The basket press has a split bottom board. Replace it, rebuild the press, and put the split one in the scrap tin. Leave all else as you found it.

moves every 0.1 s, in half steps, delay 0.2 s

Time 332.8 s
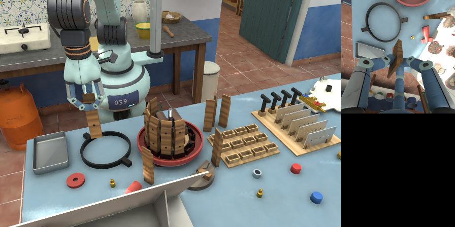C536 R445605405500600503520503402007t500484645i505508642m495508642e441521486

R622458526500470498500
R620460525500472498500
R619460523500472498500
R620460525500470498500
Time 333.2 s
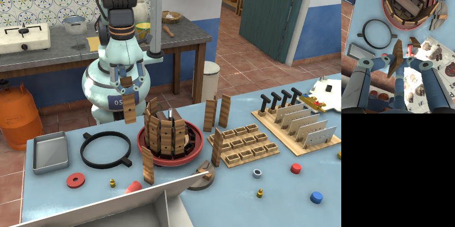C536 R472595410499600503542503409007t500484645i505508642m495508642e448519491

R620460525500470498500
R620468525502468500500
R618486523502466500500
R587536517500468498500
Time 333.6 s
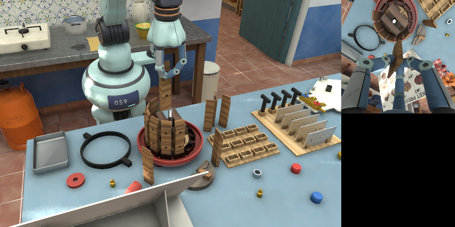C536 R498586415498600502561503421007t500484645i505508642m495508642e457520491

R554586511500470498500
R522614505500482498500
R506624500
R500618500
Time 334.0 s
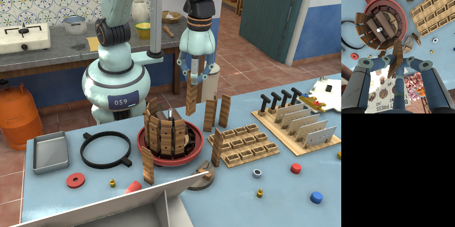C536 R515598419498600502578503437007t500484645i505508642m495508642e466525489

R498610500
R495582503
R491556506
R493526506
